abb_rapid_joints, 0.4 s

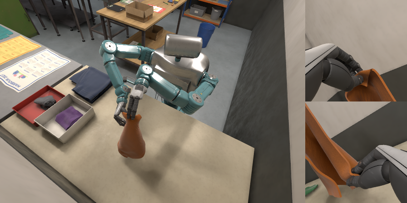R joints 132 34 -133 112 159 31 32, 627 -20 965, 20 93 -29, 98 -20 2, 0, tips 17 39 126, 23 52 126, 5 48 125. L joints 119 2 -73 82 8 -111 80, 670 45 1172, 71 25 -66, -54 -40 -74, 1, tips 14 -43 122, 22 -59 126, 4 -59 126. Torso joints 156. Base. Camera 907 268 1684, -54 -29 -79, -55 83 7
T_ROB_R: MoveAbsJ [132.0,34.0,-132.6,111.7,159.3,30.9,31.8], vmax, fine, tool0;
T_ROB_R: g_MoveTo 0.0;
T_ROB_R: Set_thumb [16.6,39.1,125.9];
T_ROB_R: Set_index [22.8,52.0,126.2];
T_ROB_R: Set_middle [5.4,48.1,125.4];
T_ROB_L: MoveAbsJ [118.6,2.1,-72.9,82.2,8.5,-110.7,80.2], vmax, fine, tool0;
T_ROB_L: g_MoveTo 0.7;
T_ROB_L: Set_thumb [14.4,-43.0,122.3];
T_ROB_L: Set_index [22.2,-58.7,125.6];
T_ROB_L: Set_middle [4.4,-58.8,126.3];
Set_torso [156.2];
Set_base [0.0,0.0,0.0];

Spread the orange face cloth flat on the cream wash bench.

T_ROB_R: MoveAbsJ [135.0,36.7,-131.0,105.8,152.2,9.3,30.7], vmax, fine, tool0;
T_ROB_R: g_MoveTo 0.2;
T_ROB_R: Set_thumb [17.9,67.6,114.0];
T_ROB_R: Set_index [19.0,33.2,118.2];
T_ROB_R: Set_middle [5.1,40.4,120.9];
T_ROB_L: MoveAbsJ [116.6,8.2,-67.6,91.4,13.1,-107.8,78.1], vmax, fine, tool0;
T_ROB_L: g_MoveTo 0.0;
T_ROB_L: Set_thumb [17.9,-60.4,114.6];
T_ROB_L: Set_index [19.8,-43.1,119.5];
T_ROB_L: Set_middle [4.7,-49.9,122.0];
Set_base [0.0,-0.2,0.0];
